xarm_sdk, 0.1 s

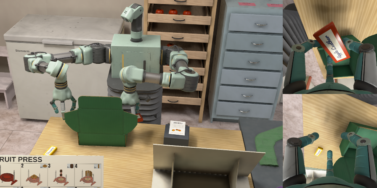R 438 -338 924, 0 0 -100, 30 95 0, 67, tips 0 -41 146, 36 21 147, -36 21 147. L 435 -10 913, 0 1 -100, 94 34 0, 61, tips 0 45 147, 29 -19 146, -31 -18 146. Base. Camera 1925 87 1938, -86 -2 -51, -4 100 2
right.set_servo_cartesian([437.7, -337.9, 924.0, 179.8, 0.1, 162.3])
right.set_gripper_position(400)
right.move_thumb(0.0, -41.3, 146.4)
right.move_index(36.0, 20.8, 146.6)
right.move_middle(-36.0, 20.6, 146.7)
left.set_servo_cartesian([434.6, -9.6, 913.3, -180.0, -0.5, 110.1])
left.set_gripper_position(365)
left.move_thumb(0.0, 44.8, 146.7)
left.move_index(29.5, -18.7, 145.6)
left.move_middle(-30.8, -18.1, 146.2)
base.move(0.0, 0.0, 0.0)

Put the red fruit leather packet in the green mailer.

right.set_servo_cartesian([437.6, -337.7, 924.1, 179.8, 0.1, 162.3])
right.set_gripper_position(401)
right.move_thumb(0.0, -41.5, 146.4)
right.move_index(36.1, 20.6, 146.0)
right.move_middle(-36.3, 20.6, 146.1)
left.set_servo_cartesian([435.7, -77.3, 911.0, -179.9, 0.1, 99.6])
left.set_gripper_position(273)
left.move_thumb(0.0, 32.1, 144.7)
left.move_index(26.7, -9.4, 143.9)
left.move_middle(-30.1, -9.9, 145.1)
